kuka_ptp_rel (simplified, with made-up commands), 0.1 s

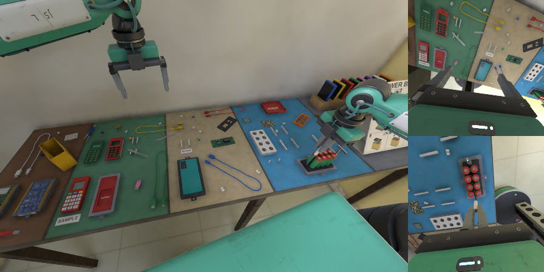R joints 101 109 -96 128 -90 95 -63, 321 -532 134, 1 1 -100, -99 14 -1, 9. L joints 113 15 -92 84 -69 96 -110, 578 -4 320, 0 0 -100, 0 -100 0, 110. Torso joints 592. Base. Camera 129 -29 561, 65 -23 -73, -33 -94 0

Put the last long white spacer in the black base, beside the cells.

R: PTP_REL {A1 -0.70, A2 0.05, A3 -0.92, A4 0.03, A5 -0.80, A6 -1.38, A7 -0.04}
R: GRIP(0.0)
